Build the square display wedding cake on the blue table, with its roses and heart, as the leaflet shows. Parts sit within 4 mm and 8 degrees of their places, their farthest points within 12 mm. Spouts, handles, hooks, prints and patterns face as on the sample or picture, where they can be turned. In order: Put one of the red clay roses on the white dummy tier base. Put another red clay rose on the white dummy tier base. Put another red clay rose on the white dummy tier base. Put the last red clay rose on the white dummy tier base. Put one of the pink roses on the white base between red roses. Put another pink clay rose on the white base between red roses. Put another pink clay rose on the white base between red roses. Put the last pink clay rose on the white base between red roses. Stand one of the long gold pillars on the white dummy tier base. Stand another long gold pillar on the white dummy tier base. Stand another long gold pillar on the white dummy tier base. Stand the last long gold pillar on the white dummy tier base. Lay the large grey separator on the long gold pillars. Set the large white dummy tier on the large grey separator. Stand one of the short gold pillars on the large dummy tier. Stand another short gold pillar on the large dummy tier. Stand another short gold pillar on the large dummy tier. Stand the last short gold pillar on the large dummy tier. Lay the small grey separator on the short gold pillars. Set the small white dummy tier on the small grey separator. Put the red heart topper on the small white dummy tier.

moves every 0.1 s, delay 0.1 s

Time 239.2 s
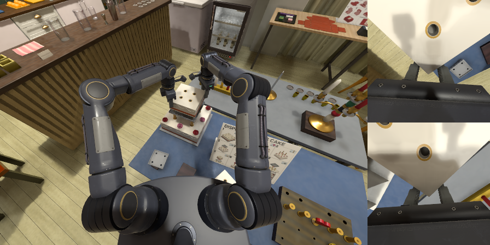C556 R531650405503600499467501594038e551574331 L478650386499600498534498406037e429578328 E499556

R498491499 L503490500
hold
L503498499
hold
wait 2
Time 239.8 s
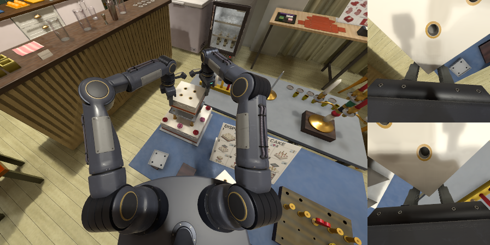C556 R531647405503600499467501594038e551573331 L478647386498600498534498406037e430576327 E499556

R498505498499500501500 L503503499500500500500
R498511498 L503509500
R499518498 L503516500499501500500
R498521497 L503519500
R498519497 L503518499
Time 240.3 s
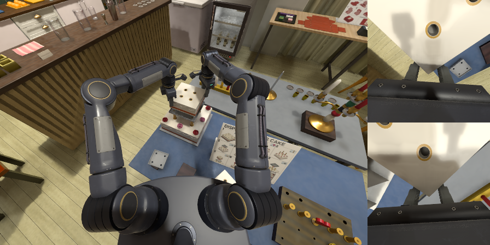C556 R531651405502600499467502594038e551575332 L479651387498600497534498406037e430578328 E499556

R497516497500500501500 L503515499
R497512498 L502511499
R497509498 L502508499
R497507498 L502506499500500500500
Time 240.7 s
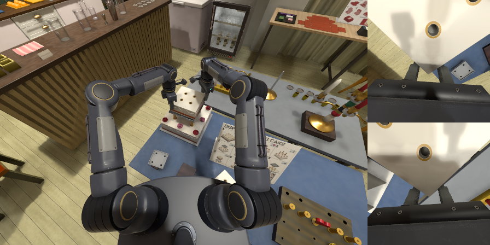C556 R531658405501600498467502594038e552578333 L479658387498600497534497406037e431581330 E499556

R497509497 L502507498
R497510497 L502507499
R497512496 L502507499499500500497
L503507499
